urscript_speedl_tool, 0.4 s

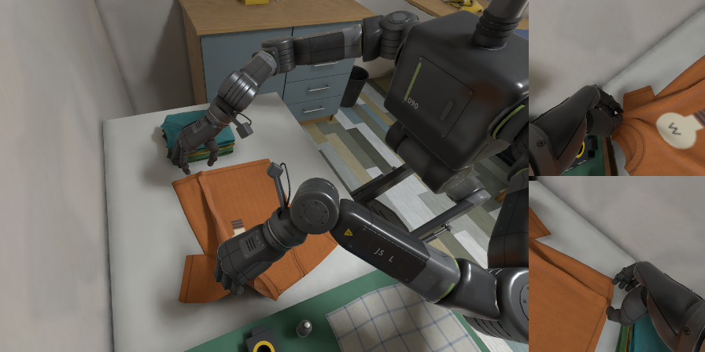R -132 538 474, -5 100 -2, -93 -5 -38, 46, tips 13 16 123, 23 77 127, 4 77 126, -13 77 122, -27 79 110. L -17 520 198, -8 100 -3, 92 9 37, 0, tips 17 -48 121, 22 -61 127, 4 -54 124, -12 -51 122, -27 -53 109. Base. Camera 1364, 6 77 64, 100 -7 0

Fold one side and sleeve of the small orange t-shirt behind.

speedl(in_tool([0.019, 0.003, 0.032, 0.08, -0.01, 0.00]), a=5) # right
rq_move(135) # right
set_thumb([0.000, 0.000, 0.000]) # right
set_index([0.000, 0.000, 0.000]) # right
set_middle([0.000, 0.000, 0.000]) # right
set_ring([0.000, 0.000, 0.000]) # right
set_little([0.000, 0.000, 0.000]) # right
speedl(in_tool([0.000, 0.000, 0.000, 0.00, 0.00, 0.00]), a=5) # left
rq_move(255) # left
set_thumb([0.000, 0.000, 0.000]) # left
set_index([0.000, 0.000, 0.000]) # left
set_middle([0.000, 0.000, 0.000]) # left
set_ring([0.000, 0.000, 0.000]) # left
set_little([0.000, 0.000, 0.000]) # left
set_base([0.000, 0.000, 0.000])
